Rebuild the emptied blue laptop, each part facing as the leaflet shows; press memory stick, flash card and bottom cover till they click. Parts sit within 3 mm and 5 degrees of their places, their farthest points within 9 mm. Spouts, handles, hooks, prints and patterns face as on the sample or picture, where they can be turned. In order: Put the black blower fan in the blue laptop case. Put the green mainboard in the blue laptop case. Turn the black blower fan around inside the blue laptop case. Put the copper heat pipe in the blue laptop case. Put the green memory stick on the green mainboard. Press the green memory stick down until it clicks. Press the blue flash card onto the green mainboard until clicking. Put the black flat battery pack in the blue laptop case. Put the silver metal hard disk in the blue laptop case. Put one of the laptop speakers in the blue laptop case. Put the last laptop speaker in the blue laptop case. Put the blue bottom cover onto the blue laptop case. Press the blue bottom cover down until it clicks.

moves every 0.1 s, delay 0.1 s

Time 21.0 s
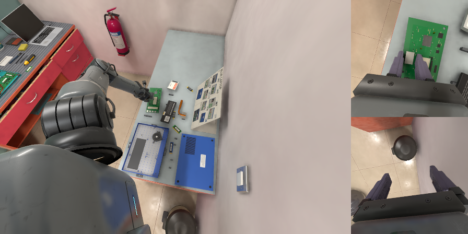C563 R507704175510599508598491484094e495611089 L447736411504587550600500493030e423608348 E570563

hold
hold
hold
hold
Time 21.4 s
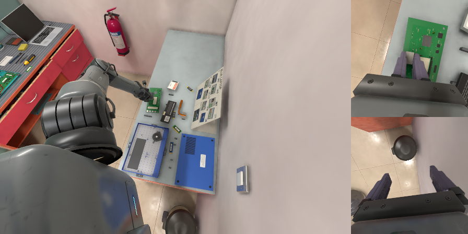C563 R507704175510599508598491484094e495611089 L447736411504586550600500493019e423608348 E570563

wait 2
L500490499
L499480496
L497472486500501500500
L494471471499502500500
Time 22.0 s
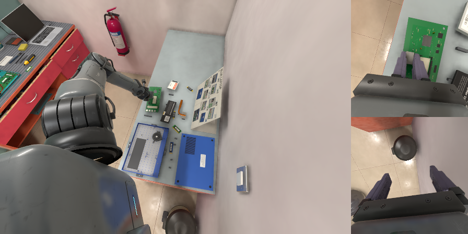C563 R507704175510599508598491484094e495611089 L447730410504586550600500493019e421603350 E570563

L491481456
L490494448498501500500
L490501444498502500500
L489501445
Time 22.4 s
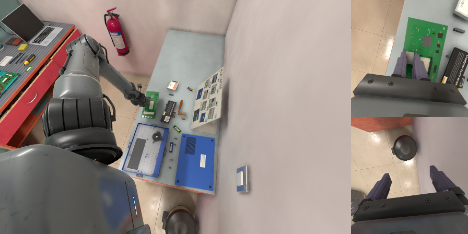C563 R507704174510599508598491484094e495611089 L443723390505587549600500490019e419588355 E570563

L489500445499502500500
L489500445498502501500
L489501445498502500500
L490501445498502500500
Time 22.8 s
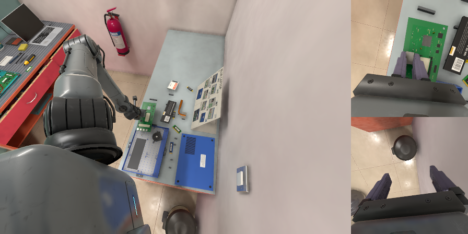C563 R507704175510599508598491484094e495611089 L439723366505588547599501488019e416587354 E570563

L489501445499502500500
L489500445499502500500
L489500445498502500500
L490501445
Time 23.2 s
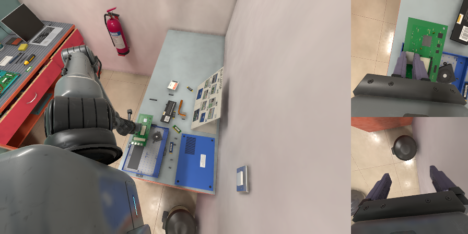C563 R507704175510599508598491484094e495611089 L434723341506589545599501485019e412593350 E570563

L490501445499502500500
L489501445499502500500
L490505449499502500500
L492511456
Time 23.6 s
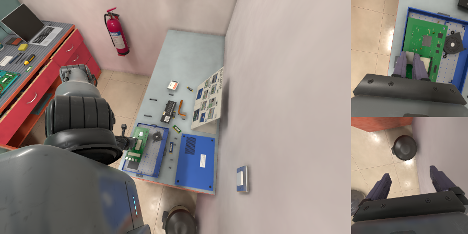C563 R507704175510599508598491484094e495611089 L429724317507590542598501482019e405605340 E570563

L495516473
L498517489
L500511499499500500500
hold
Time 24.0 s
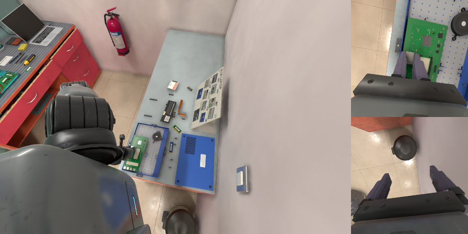C563 R507704175510599508598491484094e495611089 L428731307507590542598501481019e401616330 E570563

hold
hold
L501504500500500499500
L502508501
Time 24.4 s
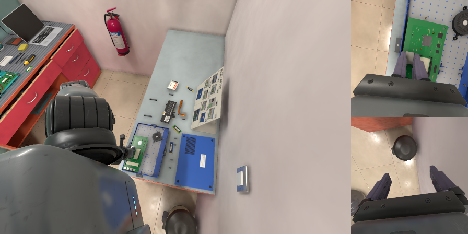C563 R507704175510599508598491484094e495611089 L428732307508591542598500481019e401616330 E570563

L502508500
L501507500500500500510
L500504500500500500506
hold
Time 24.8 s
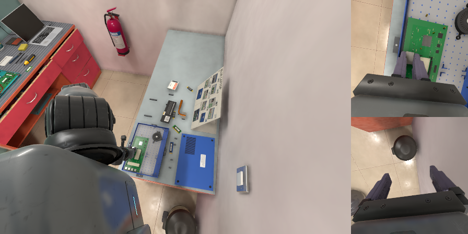C563 R507704174510599508598491484094e495611089 L428735307508591542598500481019e402618328 E570563

hold
hold
hold
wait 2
L500490500
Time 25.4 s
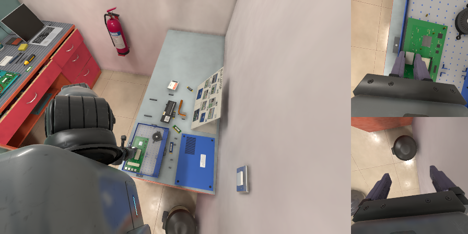C563 R507704175510599508598491484094e495611089 L428735307508590542598500481025e402618328 E570563

L503480501500502500540
L511478506500508500540
L519480511499514501540
L525488514499518501540
